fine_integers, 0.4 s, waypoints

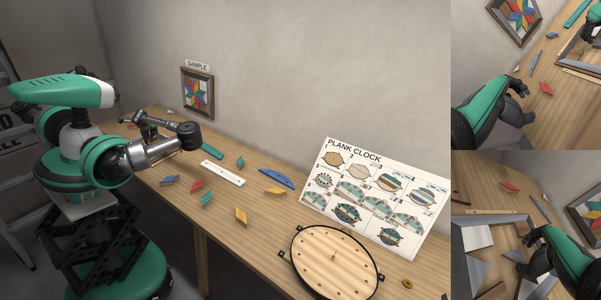R 392 70 59, 0 0 -100, 76 65 0, 45, tips 15 17 124, 24 77 126, 6 76 125, -10 40 66, -21 39 60. L 398 415 187, 1 0 -100, -92 40 -1, 39, tips 15 -20 124, 24 -74 125, 6 -74 125, -10 -40 66, -22 -39 59. Base. Camera -193 -948 764, 64 52 -57, 64 -77 2
39192,6966,5939,-13081,-28557,-11,4454,1515,1694,12441,2354,7650,12554,603,7647,12520,-988,4025,6642,-2148,3898,5999,39830,41546,18733,-17146,26271,-65,3944,1510,-1984,12418,2394,-7409,12499,591,-7445,12536,-1018,-4049,6588,-2154,-3877,5943,0,0,0

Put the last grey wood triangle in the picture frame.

39101,6959,4054,-13005,-28598,-1,4473,1512,1744,12416,2356,7709,12529,605,7669,12519,-980,4004,6569,-2105,3834,5938,39829,41540,18737,-17146,26271,-64,3925,1525,-1949,12419,2389,-7394,12497,590,-7366,12529,-1020,-4026,6501,-2126,-3873,5948,0,0,-1
